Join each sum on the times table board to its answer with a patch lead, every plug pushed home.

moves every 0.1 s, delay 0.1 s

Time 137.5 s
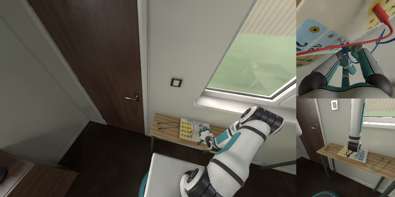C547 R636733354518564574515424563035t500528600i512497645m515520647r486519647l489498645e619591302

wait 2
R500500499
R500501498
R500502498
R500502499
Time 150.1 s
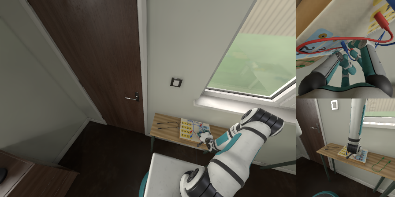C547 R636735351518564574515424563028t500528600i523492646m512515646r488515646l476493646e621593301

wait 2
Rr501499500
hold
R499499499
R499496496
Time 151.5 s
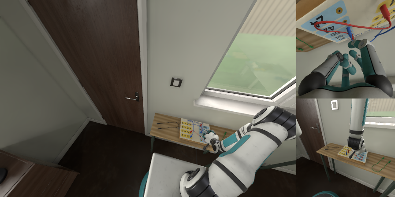C547 R644722345523566572484430570027t500528600i523492646m511515647r489514646l476493646e621580294

R528494500488479472500
R529495500487479473500
R529496500486478473500
R528498500486478474500
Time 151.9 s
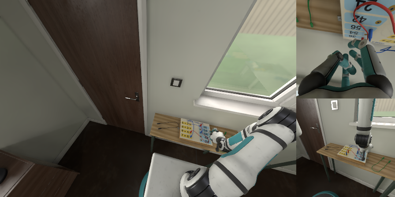C547 R656721345528569567438459567027t500528600i523492646m511515647r489514646l476493646e621578291

R528499501486478474500
R529500502485478474500
R529500502484478475500
R529501502484478476500
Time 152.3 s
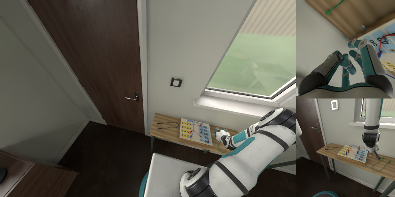C547 R669721346533572562411502546027t500528600i523492646m511515647r489514646l476493646e622579290

R530502501484477476500
R530504501484476476500
R529505502483476477500
R529506503482477478500
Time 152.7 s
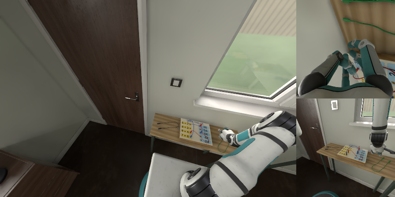C547 R682723346537574556409541507027t500528600i523492646m511515647r489514646l476493646e624583290

R528508503482477478500
R529511502482476479500
R529514502481476480500
R528520502483478482500
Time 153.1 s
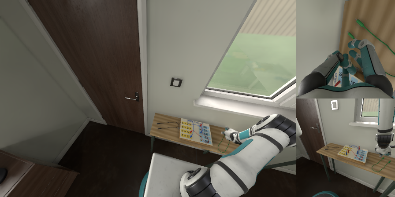C547 R695729347542576550431562463027t500528600i523492646m511515647r489514646l476493646e627591291

R524525502486482485500
R515524501492490491500
R507517500
R502509499
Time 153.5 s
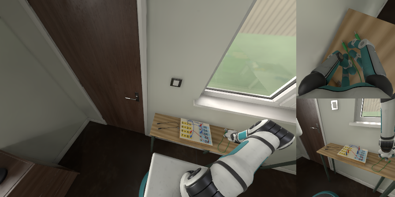C547 R703739348544577547447564444027t500528600i523492646m511515647r489514646l476493646e630603292

R500503499
R499500500
hold
hold
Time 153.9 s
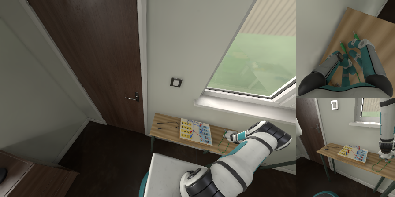C547 R703740348544577547447564445027t500528600i523492646m511515647r489514646l476493646e630604292

hold
R498501504
R498502510
R498504512499501499500
R499506510499502499500
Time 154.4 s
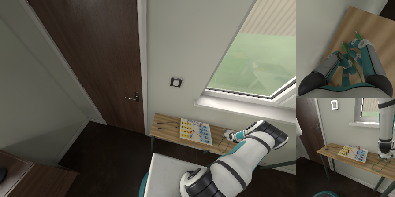C547 R703741352545577546447564445027t500528600i523492646m511515647r489514646l476493646e629606294

R499508507
R499509504
R499508501
R499508500
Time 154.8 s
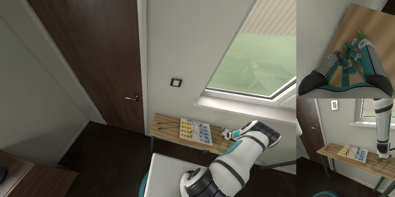C547 R703746354545577545447564445027t500528600i523492646m511515647r489514646l476493646e629611296

R499505499
R499504499
hold
Rr500502500
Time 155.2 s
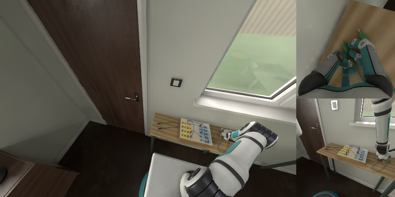C547 R703747354545577545447564445025t500528600i523492646m511513646r489513646l476493646e629613296

Rm500503501r500504501
Rm499505502r500505502
Rm494496499r506495499
Rm492492496r507493497
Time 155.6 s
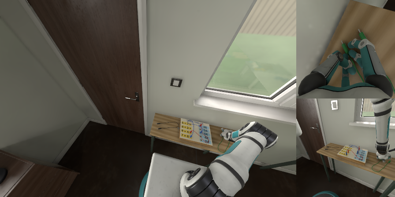C547 R703747354545577545447564445025t500528600i523492646m510514646r490514646l476493646e629613296

hold
Rm495497497r505498498
Rm496501499r505501499
Rm496502500
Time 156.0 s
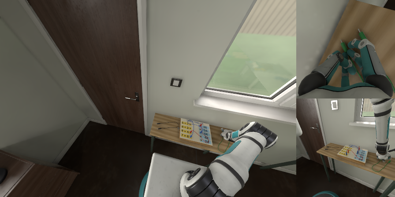C547 R703748354545577545447564445019t500528600i523492646m509509645r491509645l476493646e629613296

hold
hold
hold
hold
Rm490489492r509490492
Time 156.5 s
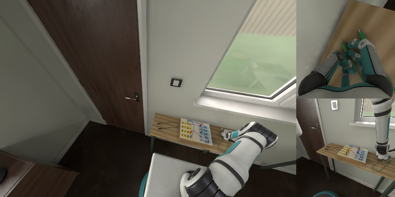C547 R703748354545577545447564445021t500528600i523492646m509510646r491510646l476493646e629613296

hold
Rm491492493r509491493
Rm493499497r508498497
Rm494502498r507501498
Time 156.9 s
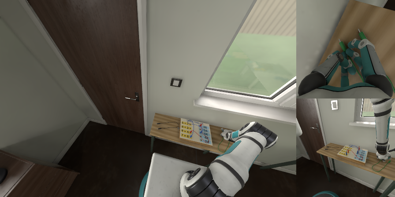C547 R703748354545577545447564445014t500528600i523492646m508502643r491503643l476493646e629613296

Rm494502499
hold
hold
hold
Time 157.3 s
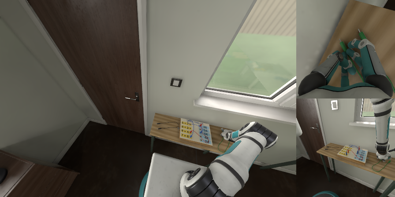C547 R703748354545577545447564445016t500528600i523492646m508505644r492505643l476493646e629613296

R499497500
R499494500
R499490499
R498486499
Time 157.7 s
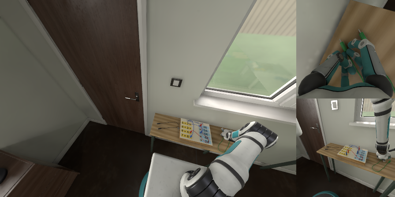C547 R703746354545577545447564445016t500528600i523492646m508505644r492505644l476493646e629611296

R497478500
R494469501501500500500
R487462502503503503500
R479459504506506505500
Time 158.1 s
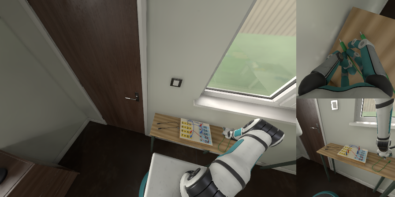C547 R701736354545576546446565446016t500528600i523492646m508505644r492505644l476493646e627599296

R475463505508510507500
R474470505510512509500
R473477505510513510500
R473480506510513511500
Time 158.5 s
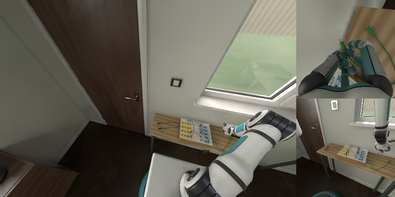C547 R691722357544575549432564464016t500528600i523492646m508505644r492505644l476493646e621585296

R473483505510512511500
R473485505511512510500
R473487505511513510500
R474488505510513511500
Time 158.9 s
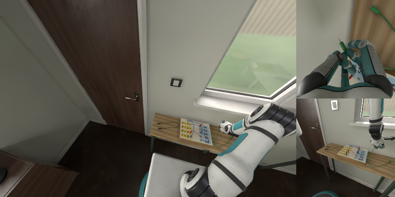C547 R680715359542574552418556488016t500528600i523492646m508505644r492505644l476493646e616577297

R474490505509512511500
R474491505510512511500
R474492505510513511500
R474493505509513511500
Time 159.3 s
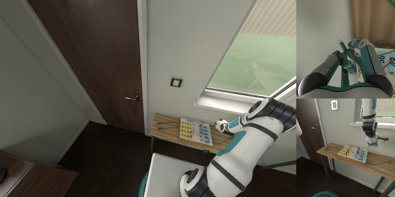C547 R669711362540573555410541511016t500528600i523492646m508505644r492505644l476493646e611572299

R474494505509512511500
R476494504510512511500
R476495504510513511500
R476496504509513512500
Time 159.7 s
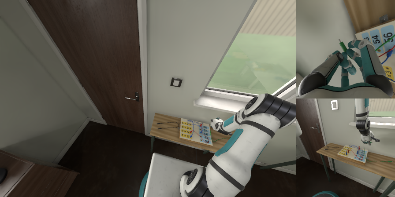C547 R658709364539572558409523534016t500528600i523492646m508505644r492505644l476493646e606569301

R476496505509512512500
R477497504509512511500
R477498504509512511500
R478498504509512512500
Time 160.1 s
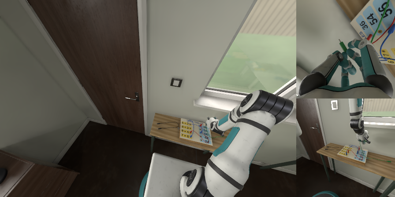C547 R648708366538570560415502552016t500528600i523492646m508505644r492505644l476493646e602567303

R479498504509512512500
R480499504509513512500
R479500504509513512500
R480500504509512511500
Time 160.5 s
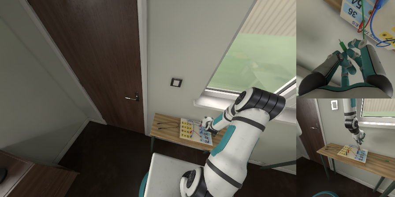C547 R639707369538569562428479566016t500528600i523492646m508505644r492505644l476493646e597567306

R480500503509512511500
R481501503508513512500
R482502503508513512500
R482502503509512512500
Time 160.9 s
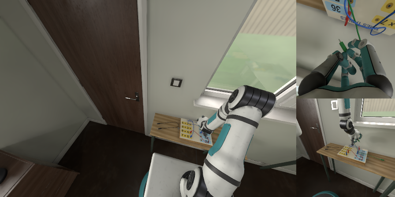C547 R631708371538567563447460575016t500528600i523492646m508505644r492505644l476493646e593567310

R483503503509512512500
R484503503509513512500
R484504503509513511500
R485504502509512511500
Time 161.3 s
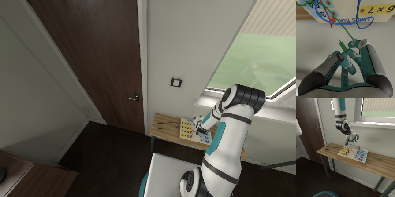C547 R624709372538565565470442576016t500528600i523492646m508505644r492505644l476493646e589569313

R486505502509512512500
R487505502509513512500
R488506502509513511500
R489507502509513511500
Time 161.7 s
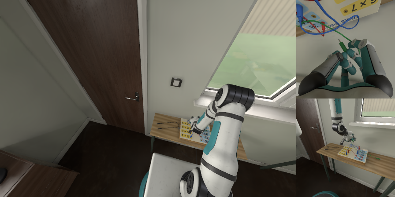C547 R618712374540563566496429570016t500528600i523492646m508505644r492505643l476493646e585572317

R490508502509513511500
R492509501509513511500
R493510501509513511500
R495513501509512510500
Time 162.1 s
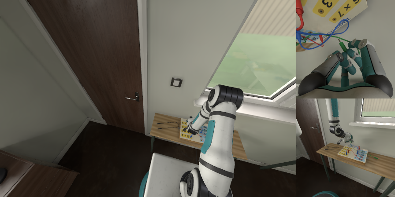C547 R614716375543561566521422559016t500528600i523492646m508505644r492505643l476493646e582577321

R499519501506510508500
R504525500503507505500
R505522499501504503500
R506515499
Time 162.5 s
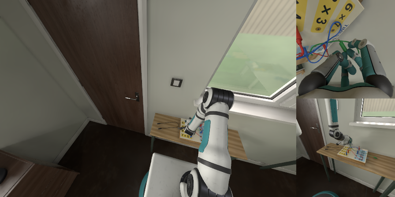C547 R614725375545561565536421549016t500528600i523492646m508505644r492505643l476493646e583586326

R504507499
R502502498500500500500
hold
hold
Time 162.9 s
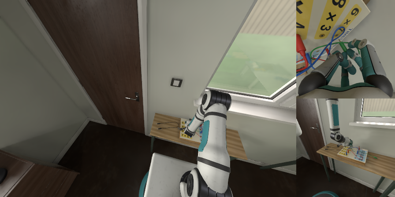C547 R615728375546561565537421548016t500528600i523492646m508505644r492505643l476493646e583588326

hold
hold
hold
R501499499
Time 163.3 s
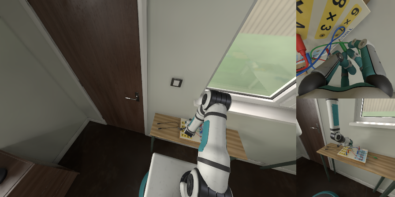C547 R615728375546561565537421548016t500528600i523492646m508505644r492505643l476493646e583588326

hold
R501499499
hold
hold
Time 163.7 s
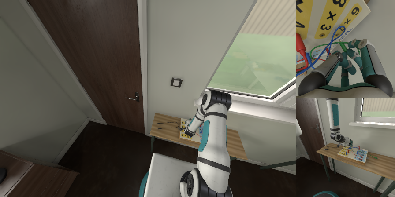C547 R615728375545561565537421548016t500528600i523492646m508505644r492505643l476493646e584588326

R502504500503501500500
R504509500505501500500
R503508500
R501503499
